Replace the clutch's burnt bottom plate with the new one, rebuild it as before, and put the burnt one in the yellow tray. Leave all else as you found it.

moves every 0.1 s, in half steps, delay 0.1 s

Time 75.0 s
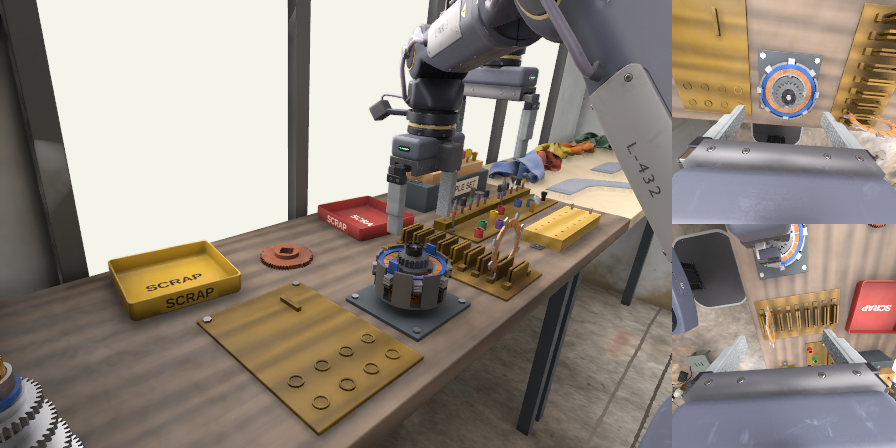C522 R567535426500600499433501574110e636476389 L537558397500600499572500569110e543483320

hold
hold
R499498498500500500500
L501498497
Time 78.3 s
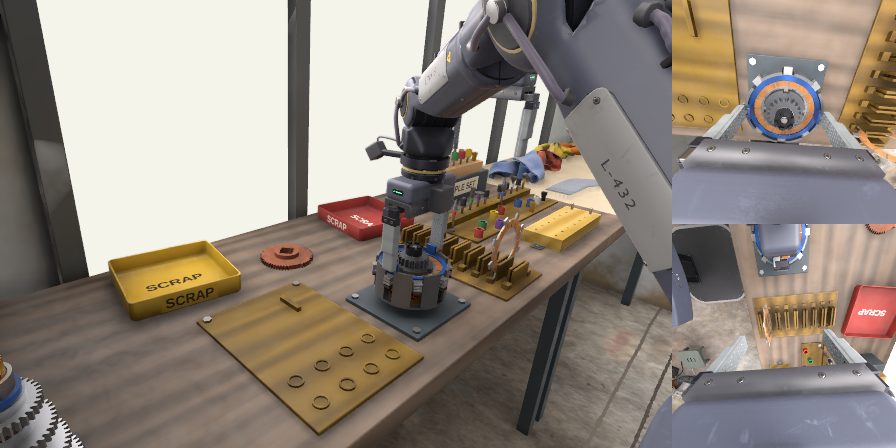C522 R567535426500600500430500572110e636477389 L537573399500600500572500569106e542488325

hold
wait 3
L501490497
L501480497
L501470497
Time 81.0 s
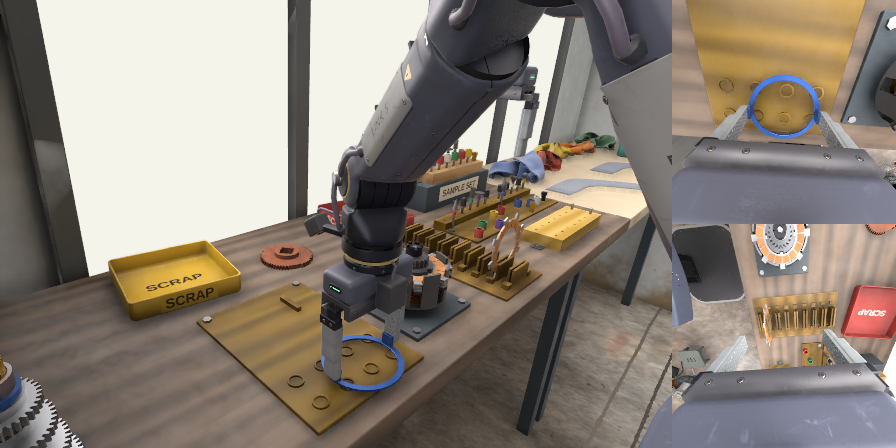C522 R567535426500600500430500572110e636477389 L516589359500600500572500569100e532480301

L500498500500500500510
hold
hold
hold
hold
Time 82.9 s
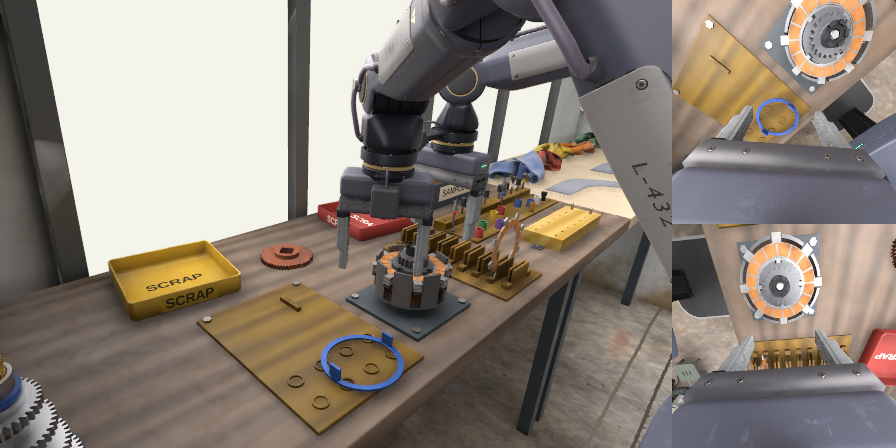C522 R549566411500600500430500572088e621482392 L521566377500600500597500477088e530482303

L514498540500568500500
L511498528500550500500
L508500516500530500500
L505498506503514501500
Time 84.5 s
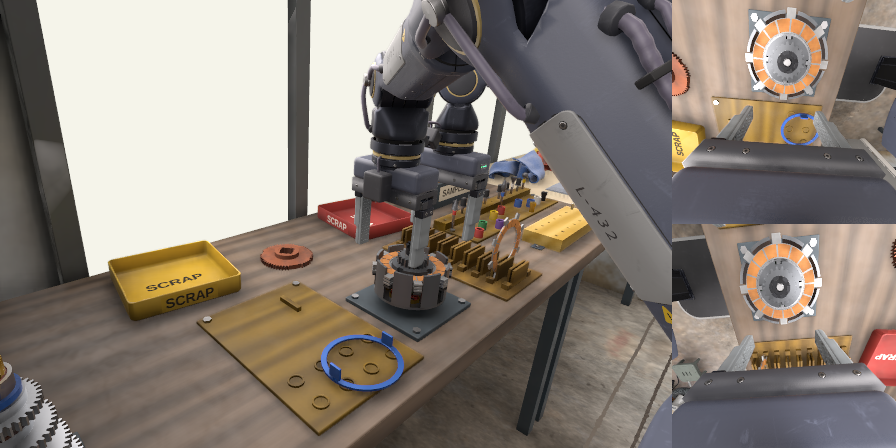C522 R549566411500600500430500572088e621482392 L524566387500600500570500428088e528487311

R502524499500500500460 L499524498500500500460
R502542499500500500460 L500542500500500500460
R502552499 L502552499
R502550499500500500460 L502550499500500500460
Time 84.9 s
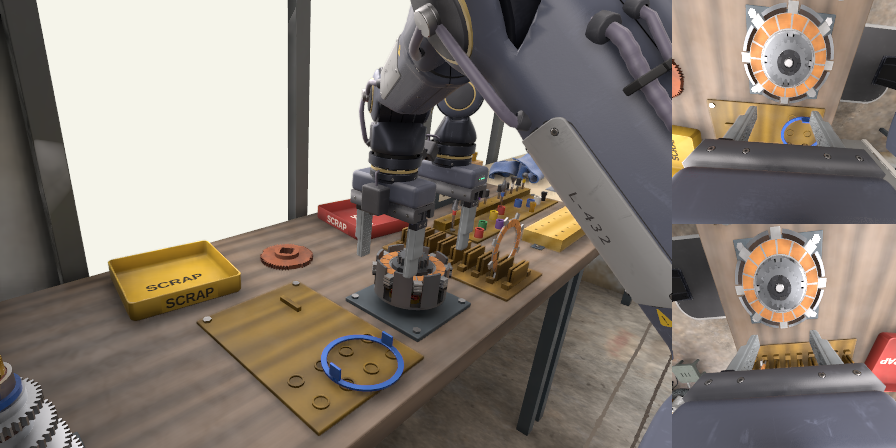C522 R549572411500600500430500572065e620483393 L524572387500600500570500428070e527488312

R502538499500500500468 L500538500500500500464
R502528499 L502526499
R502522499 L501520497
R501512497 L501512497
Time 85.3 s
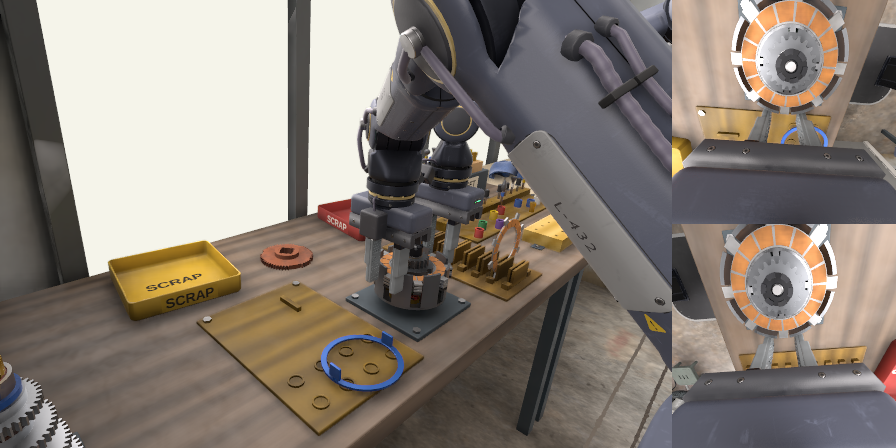C522 R549580411500600500430501572026e618486395 L524580387500600500570500428028e525491315

hold
hold
R502498499500500500474 L502498499500500500474
hold
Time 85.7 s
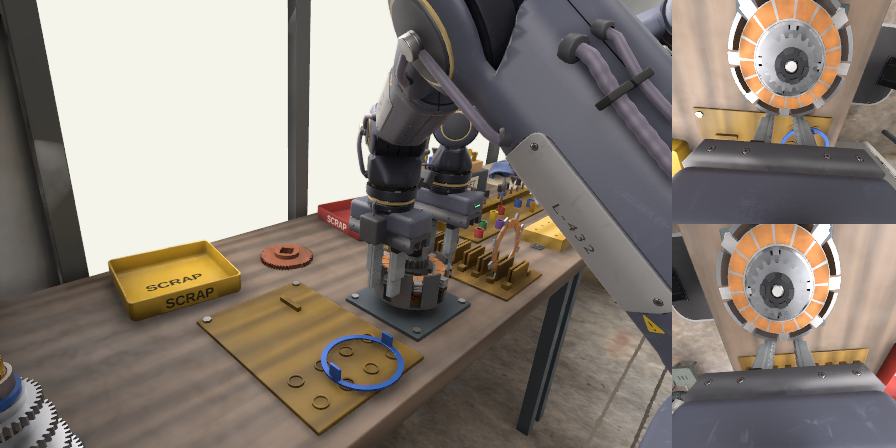C522 R549581411500600500430500572026e617486395 L524581387500600500570500428019e525491315

hold
hold
hold
hold
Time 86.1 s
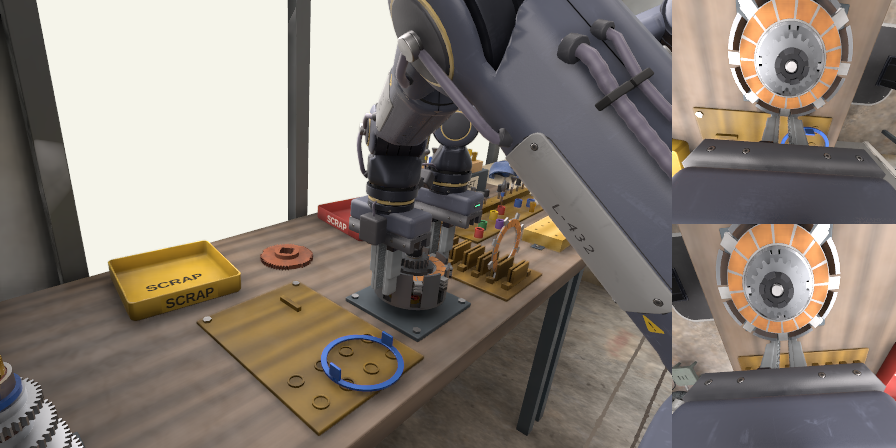C522 R549581411500600500430500572011e617486395 L524581387500600500570500428011e525491315

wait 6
R501490497 L502490499
R499482498 L502482499
R499472498 L502472499
R501466497 L502466499
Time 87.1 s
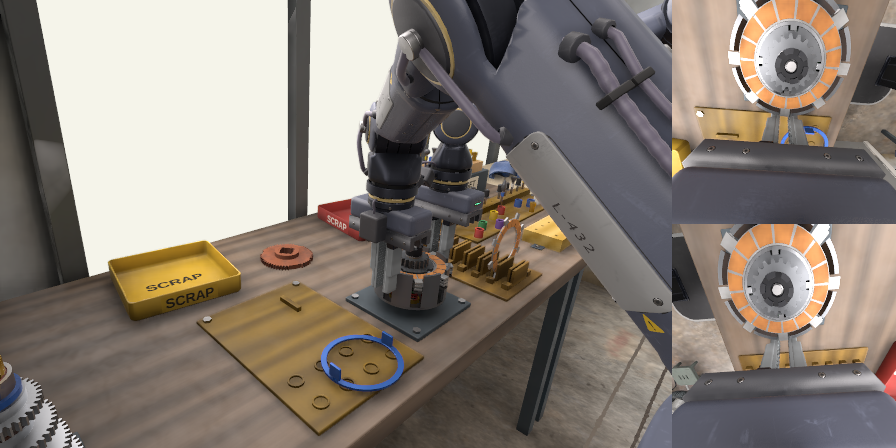C522 R549580411500600499430501572011e618486395 L524580387500600500570500428012e525491315

R501458497 L502460499
R499454498 L502454499
R498448496 L499448498
R496446495 L496444497
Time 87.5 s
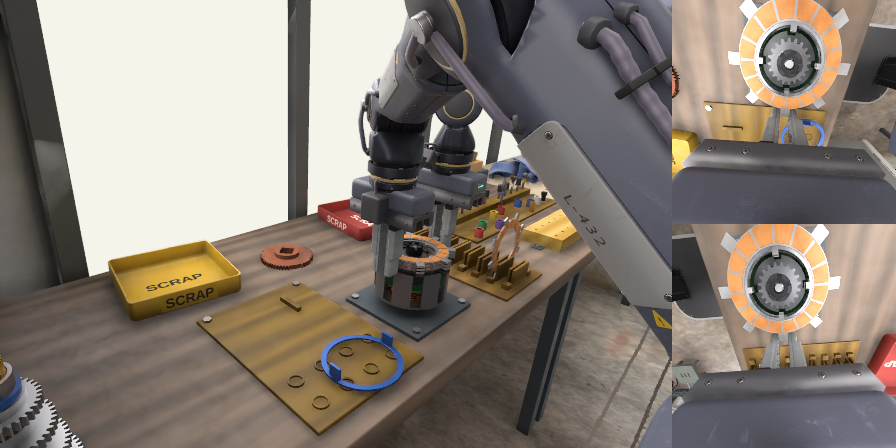C522 R549572411500600500430500572011e620484394 L524572387500600500570500428012e527489313

R487454491 L488454493
R474466483 L475466485
R456482472 L458482476
R441492464 L444492467
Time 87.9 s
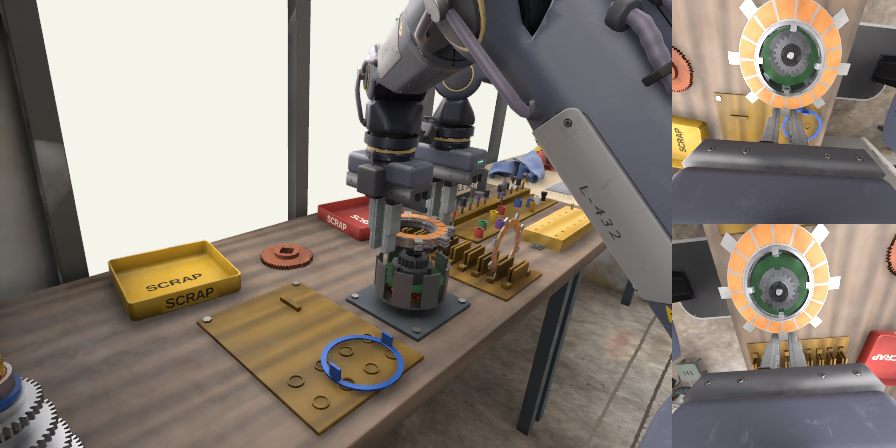C522 R546563410500600500430501572011e619483392 L521563386500600500569500428012e528486310

R423498455501500502500 L426498456
R413500448 L416500449
R408506446 L411506447
R409514448 L412514449
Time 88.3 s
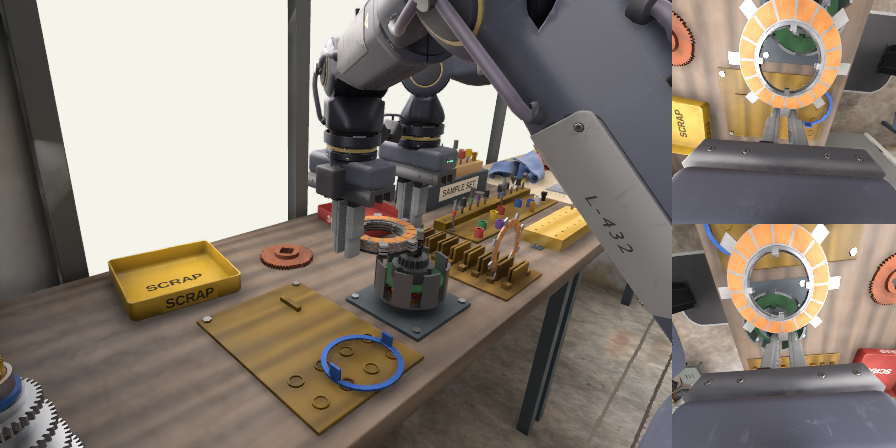C522 R532563402501600500431500572011e607487389 L507563378500600500569500428012e524486303

R418528453 L419528455
R424540457 L427540457
R435552462 L438554463e465530488
R442560466 L444560467
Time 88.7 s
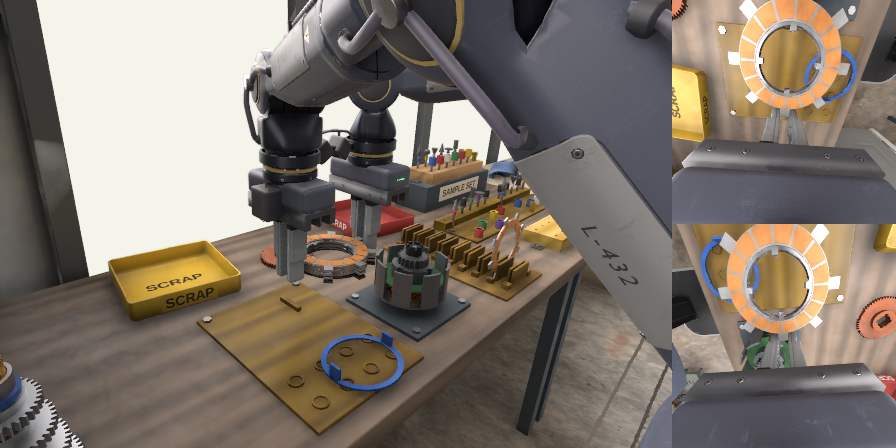C522 R515568392501600500431500572011e592497384 L490568368500600500570500428012e519489298

R447564468 L448564469
R450560470 L451562472
R463554478 L464556480
R475548485 L478550486
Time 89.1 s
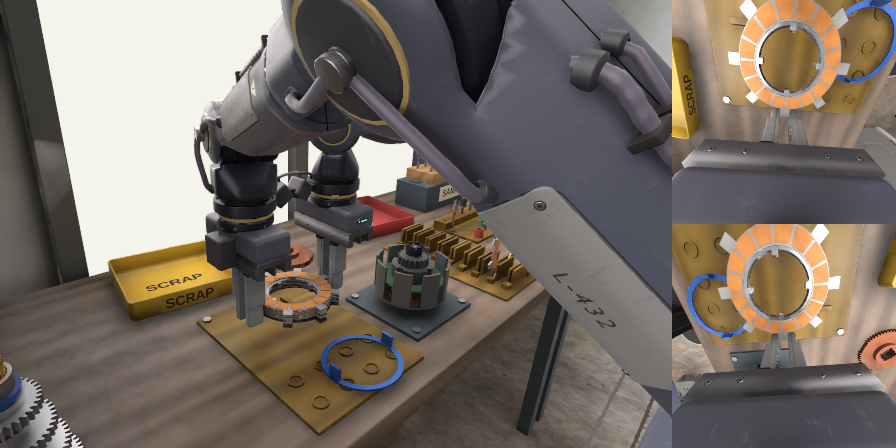C522 R503581386501600500431500572011e580508379 L478581361500600500569500428012e512495296

R489544492 L490544494
R498538496 L499538498
R502526499 L505528502
R503516501 L505518502
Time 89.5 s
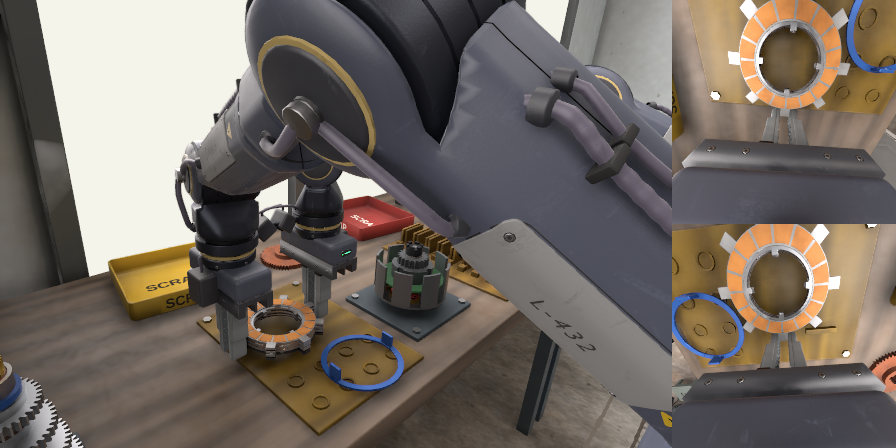C522 R499590383500600500431500572011e576514378 L474590359500600500569500428012e509499297

R503506501 L505508502
hold
hold
R503500501500500500515 L505500502500500500514
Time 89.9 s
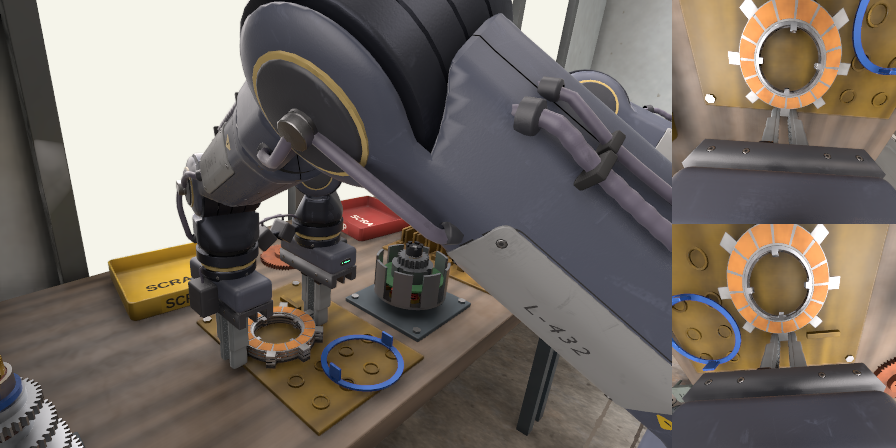C522 R499593383500600500431500572011e576515378 L474593359500600500570500428012e509500297

hold
hold
hold
hold
hold
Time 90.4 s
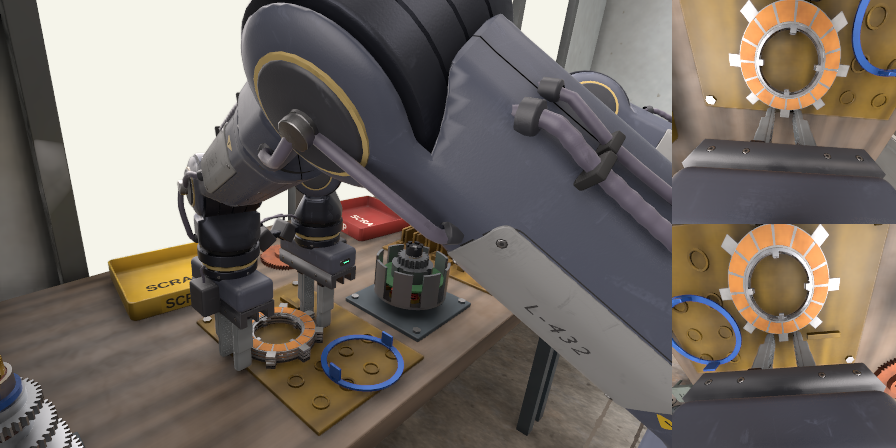C522 R499593383500600500431500572026e575516378 L475593360500600500570500428026e509500297

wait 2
R505486502
R505468502
R512438501
R522416505 L502498499
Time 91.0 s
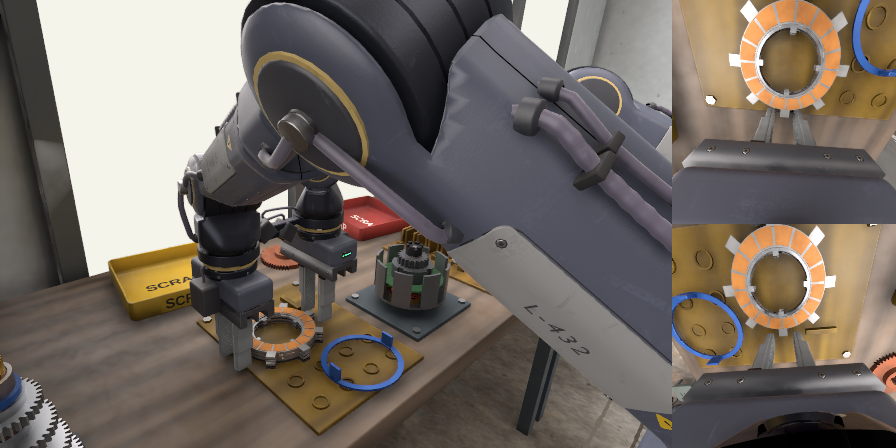C522 R500589383500600500431500572026e576514378 L475593360500600500570500428026e509500297

R547400511 L502488499
R569402516 L502474499
R589406524503508505500 L504450500
R600416528505518511500 L505436502500498500503
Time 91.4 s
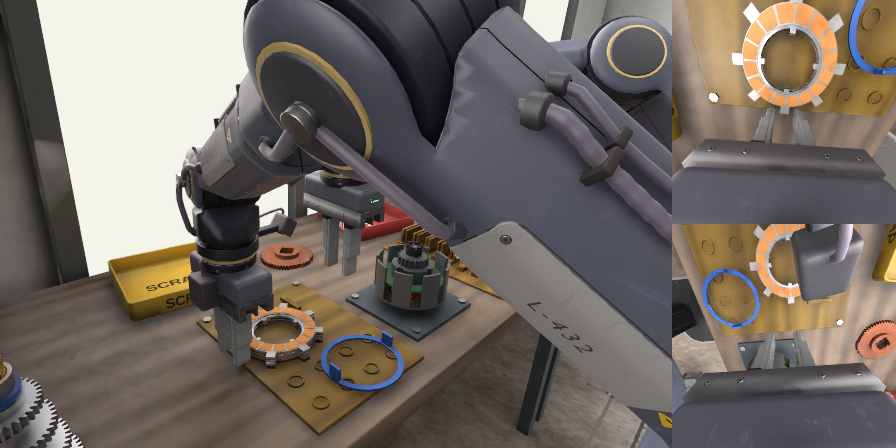C522 R510570386500600501431499572026e585501380 L475590359500600500570500428026e509499297

R608440531509534520500 L507442506500492500500
R609464534514546529500 L511460508500484500500
R618482539518560538500 L518478514500470500500
R624492541520568542500 L526488523501456502500
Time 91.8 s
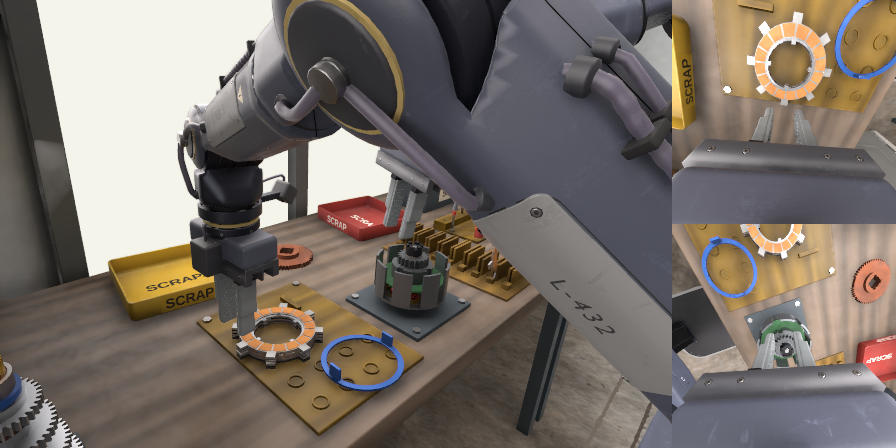C522 R531559393484598511454483587026e611480381 L476580361500600500575500434029e512495296

R628496541522572542500 L534496530500442500500
R628498541522572542500 L539498535500434500500
R627498539521570543500 L538500533500436500500
R622498537520566542500 L533500528500446500500
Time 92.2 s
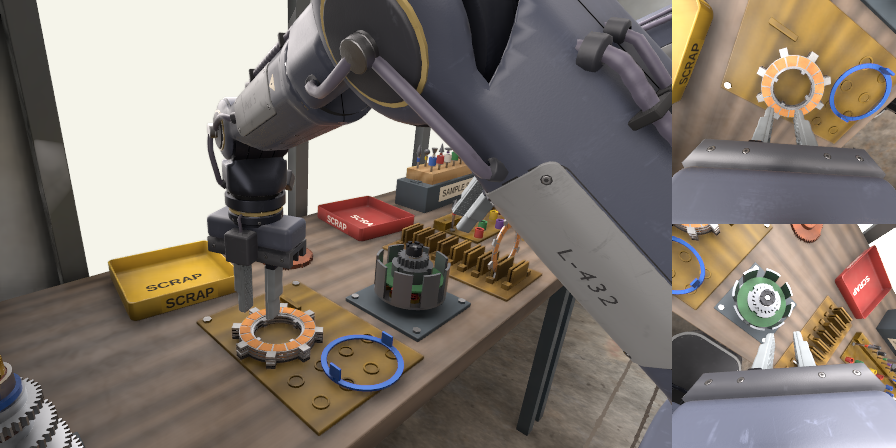C522 R557558402467586538509462592026e640469372 L483579367500600500595500470029e515493301

R612496535518562538500 L524500522500458500500
R605496534519560535500 L517498516500470500500
R587496529516550528500 L511498508500482500500
R560496520511534519500
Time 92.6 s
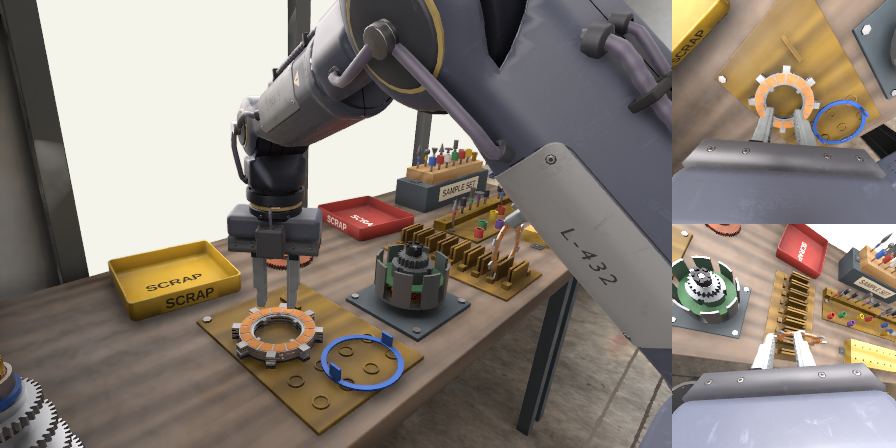C522 R579558409467571563555460573026e659468367 L487579372500600500600500497029e518492305

R534496510505518511500
R515498504503508505500
hold
hold
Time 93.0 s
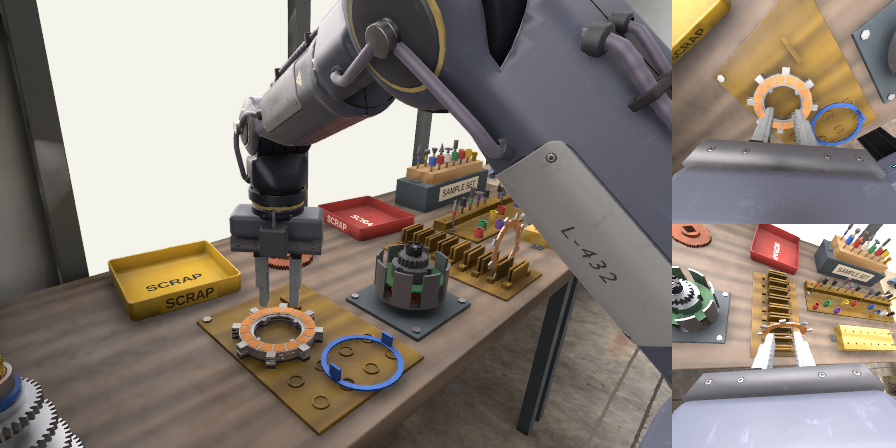C522 R585557412470566569566463565026e663469367 L487579372500600500600500498029e519492306

hold
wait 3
R498504505 L502508499
R494512512 L501520497
R489524523 L498540496
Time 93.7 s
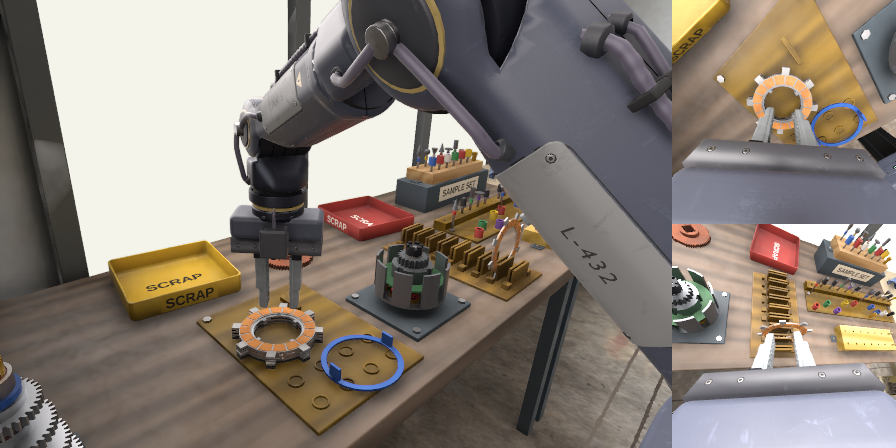C522 R585558412470566569566462565026e662469367 L487580372500600500600500498029e519492306

R483530530 L498552496
R485528529502500499500 L499548498
R491522522 L501536497
R494514516 L501522497501500502500
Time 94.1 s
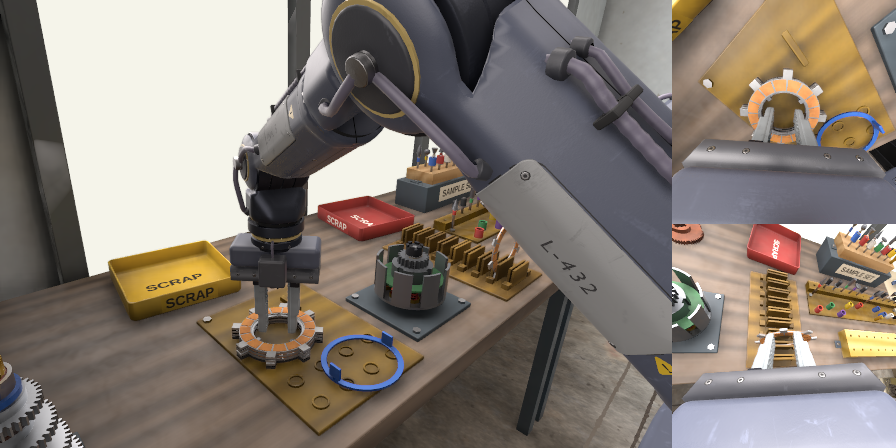C522 R581564418471566569566462565026e653468369 L487590371500600500600500498029e516496308

R497512512 L502516499
R498506505 L502506499
hold
hold
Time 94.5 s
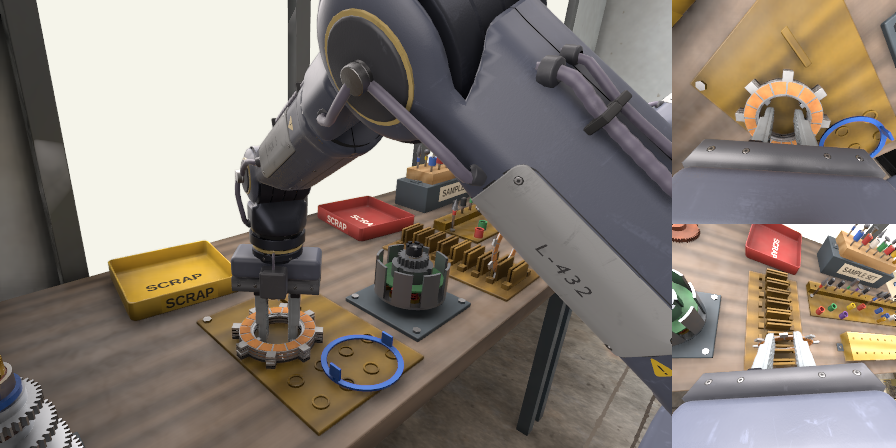C522 R580566420470566569566462565026e648468370 L487593371500600500600500498029e516497309

R502498499500500500474 L502498499502500499518
hold
L500500500500500500500
hold
hold
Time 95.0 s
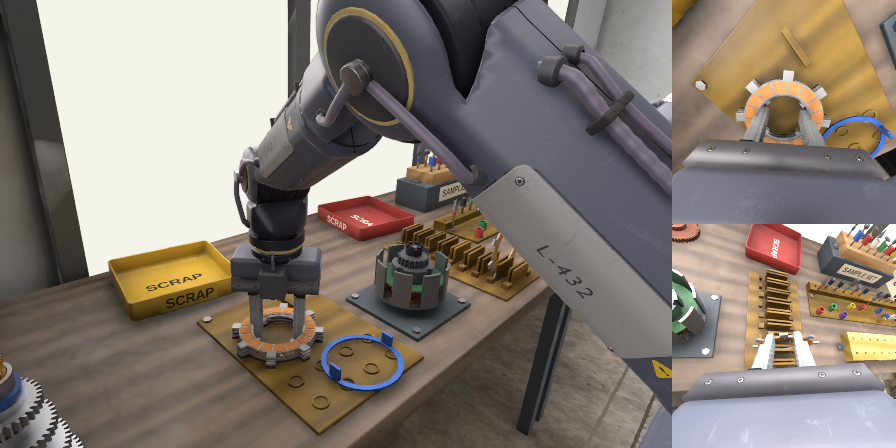C522 R580566420470566569566462565025e648468370 L487593371500600500600500498044e516497308

hold
hold
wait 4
R503500501
hold
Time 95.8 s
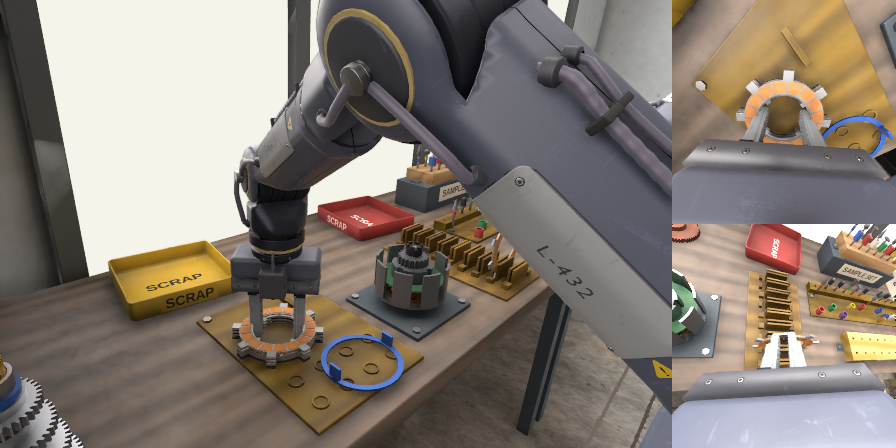C522 R580566420470566569566462565011e648468370 L487593371500600500600500498044e516497308

hold
R502500499
R502498499 L502498499
R502490499 L502492499
R502476499 L502482499
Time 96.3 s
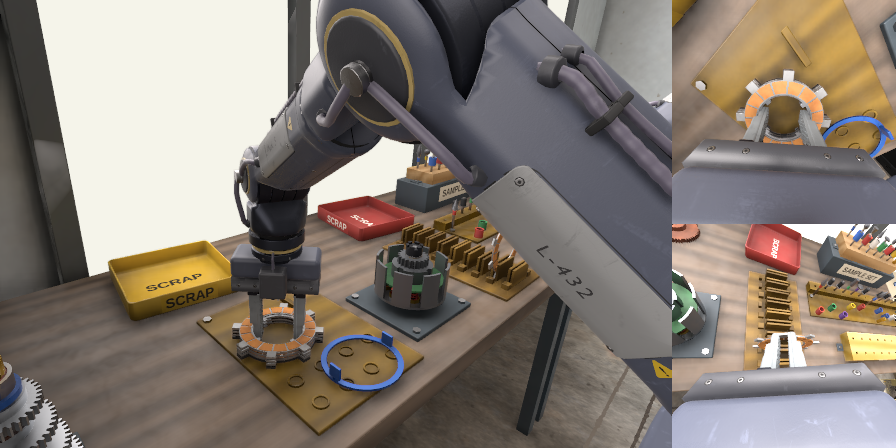C522 R581566421470566569566462565011e648468370 L487593371500600500600500498044e516497308

R502454499 L502470499
R501440497 L502462499
R497440493504494498500 L497454499500502500500
R493450490509488491500 L492452502500504500500
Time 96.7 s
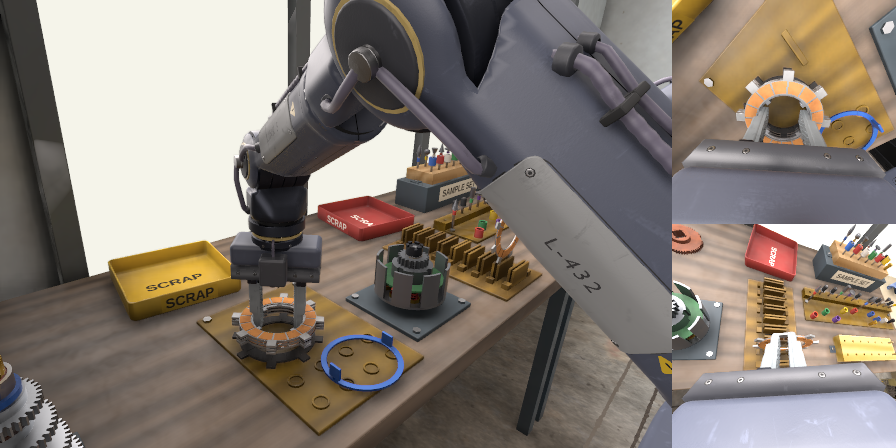C522 R581557421470566569566462565011e656468368 L487587371500600500600500498044e517495307

R487464482516478483500 L478462504500508500500
R478478473524468475500 L464476508500514500500
R470484461533454467500 L453490509500518500500
R463486451540442459500 L450494511500518500500
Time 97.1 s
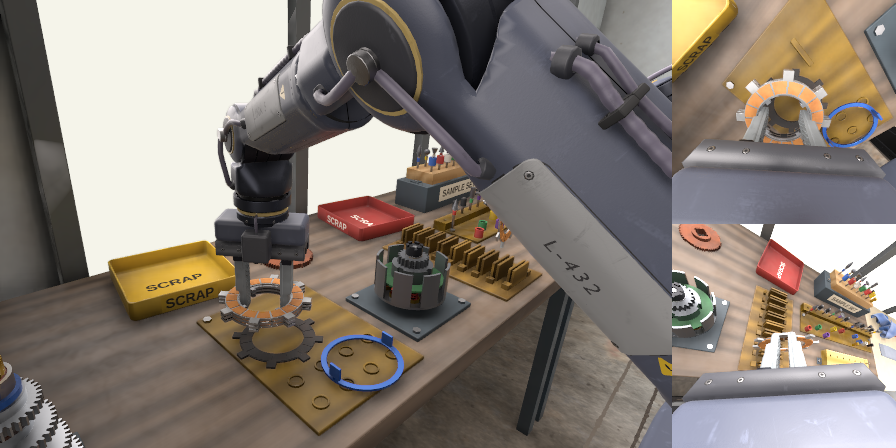C522 R577550416466561572547445569011e660468368 L481581373500600500600500491044e516495307

R457484443547432453500 L448496512501520502500
R453486438549428450500 L449496513501520502500
R454486436548426448500 L451498512500520500500
R454488436548428448500 L449498513500518500500
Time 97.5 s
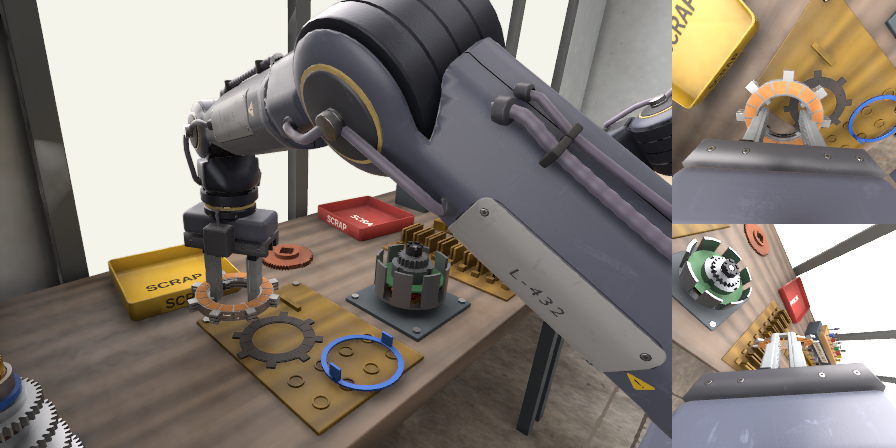C522 R568547405450551570492417555011e658468367 L471581375500600500597500477044e512502311

R448492434551428449500 L449496513501520502500
R441502428553426448500 L451496512501520502500
R432516426550426447500 L458496509500516500500
R424530425548428448500e427492482 L469496506500512500500
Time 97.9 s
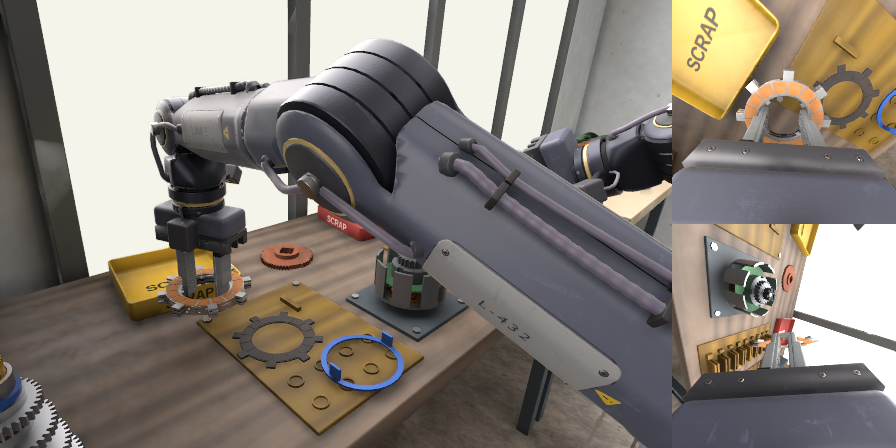C522 R557547391436549558443418507011e655467366 L460581378500600500593500464044e509512316

R416542425546432452500e407496476 L484496503
R414550426545434454500e396502472
R415556432542440458500e393510471
R418556435539444461500e395516466
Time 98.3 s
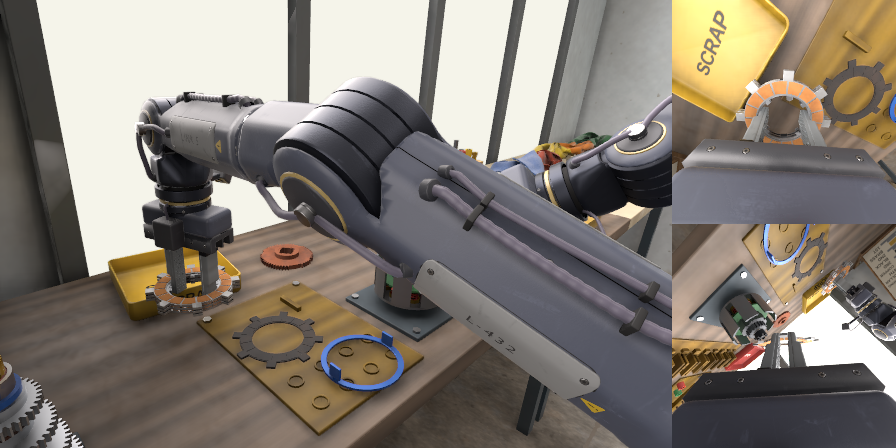C522 R539556376430557543429448452011e637466362 L457581379500600500592500460044e508517320

R419558437537446462500
R419556437535446461500
R429550443532452465500
R443540454527460474500
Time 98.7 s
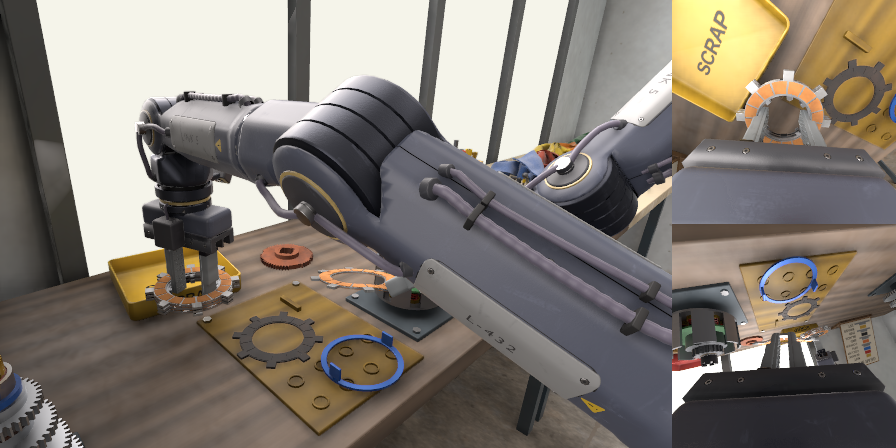C522 R522568363432566532445483418011e616471353 L457581379500600500592500460044e508517320

R463528469518472482500
R478516482510482489500
R492504493
R499500498502498499500
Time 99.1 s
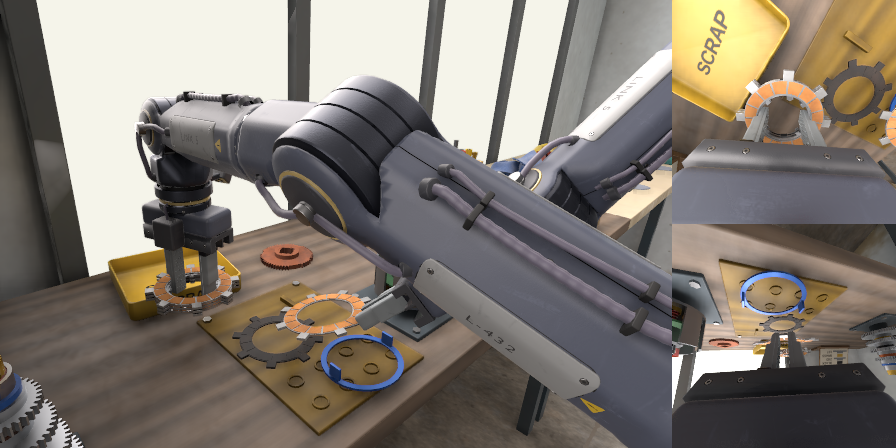C522 R514574357435571528460499409011e606475349 L457581379500600500592500460044e508517320

hold
hold
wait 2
R504496503
hold
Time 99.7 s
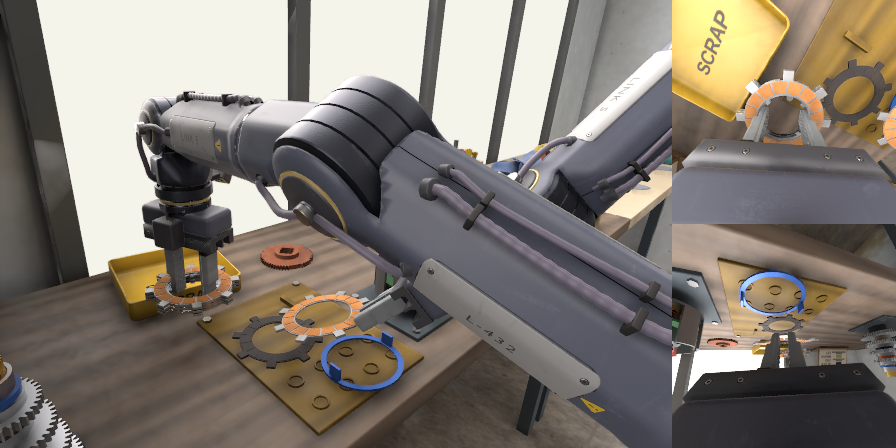C522 R514574357435571528460500408011e606475349 L457581379500600500592500460044e508517320

hold
hold
R492502506
R476506516
R454514529
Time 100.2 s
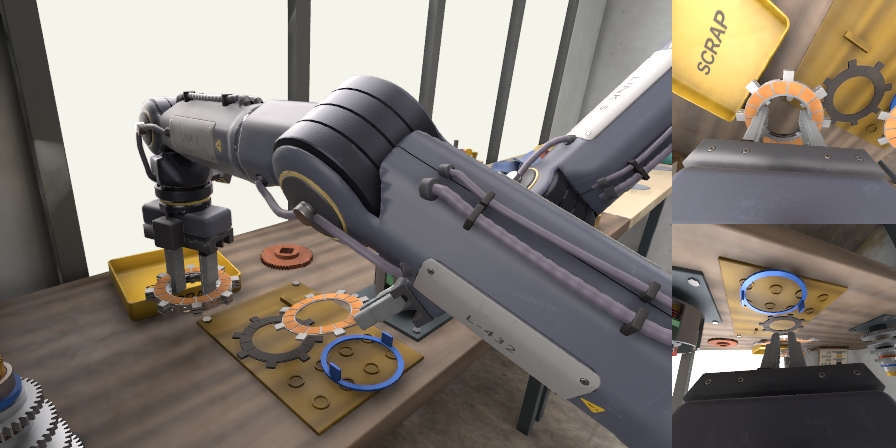C522 R514574358435571528460500409011e605476350 L457581379500600500592500460044e508517320

R438520536
R441524535
R457526527
R478534515
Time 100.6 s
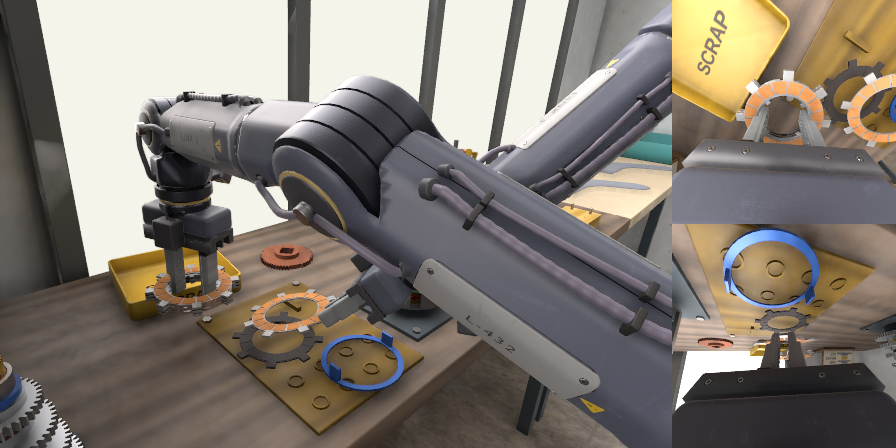C522 R502578364436571528459500409011e596482353 L457581379500600500592500460044e508517320

R492542506
R500538500e474520479
R504530498e479516483
R504524498e484514490
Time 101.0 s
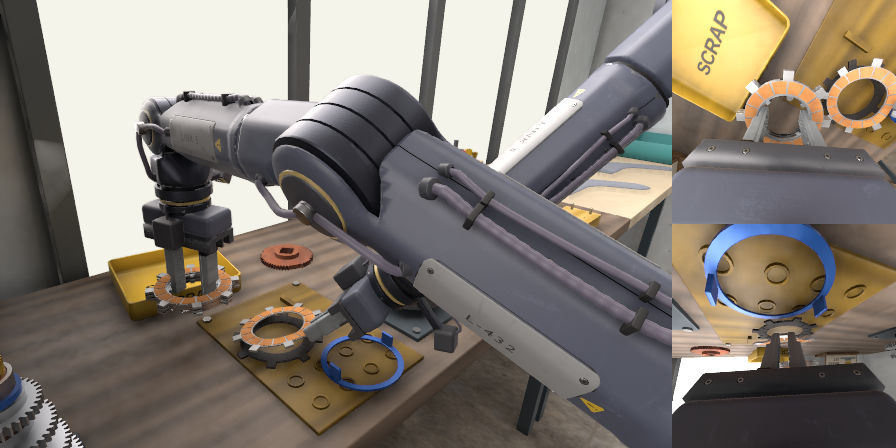C522 R499586366435571528460500409011e590487351 L457581379500600500592500460044e508517320

R503520501
R503512501
hold
R504498498
